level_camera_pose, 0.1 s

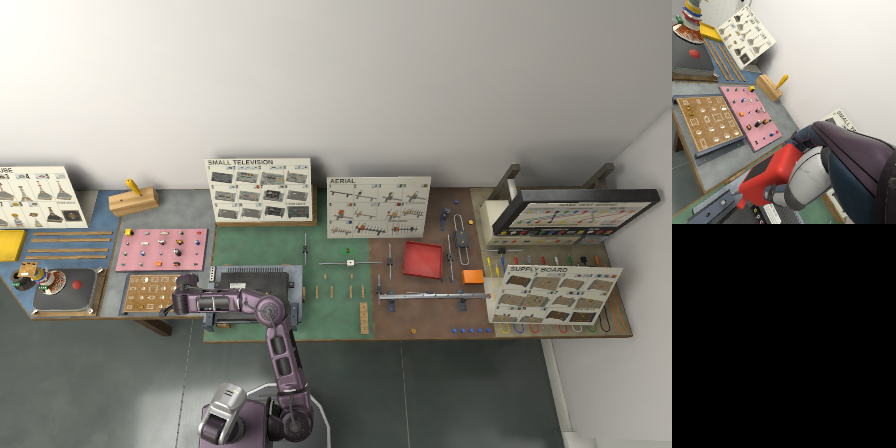R -476 1386 417, 0 100 0, -40 0 92, 36, tips 12 15 105, 18 63 105, 4 63 105, -10 63 102, -24 59 92. Base. Camera 2472, 1 90 43, 100 -1 0
R381847354500600500460500592036t500500500i500500500m500500500r500500500l500500500 B500500500

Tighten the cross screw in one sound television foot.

R381846354500600500460500592021t502535487i499480495m500489497r501495499 B493494497
